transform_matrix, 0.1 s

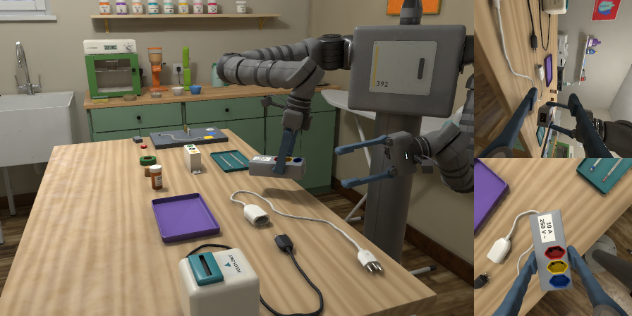R 469 -239 90, 7 -19 -98, -99 -14 -5, 61. L 522 -55 131, 50 -84 -23, 1 -25 97, 68. Camera 1416 136 465, -83 -45 -33, -48 88 -1
right matrix: 0.128 -0.989 0.075 0.469 -0.971 -0.140 -0.192 -0.239 0.201 -0.048 -0.979 0.090; gripper: 0.061
left matrix: 0.867 0.012 0.499 0.522 0.485 -0.255 -0.837 -0.055 0.117 0.967 -0.226 0.131; gripper: 0.068

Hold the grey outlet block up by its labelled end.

right matrix: -0.066 -0.998 0.022 0.492 -0.981 0.061 -0.183 -0.227 0.181 -0.034 -0.983 0.098; gripper: 0.051
left matrix: 0.866 0.009 0.499 0.522 0.485 -0.253 -0.837 -0.055 0.119 0.967 -0.224 0.131
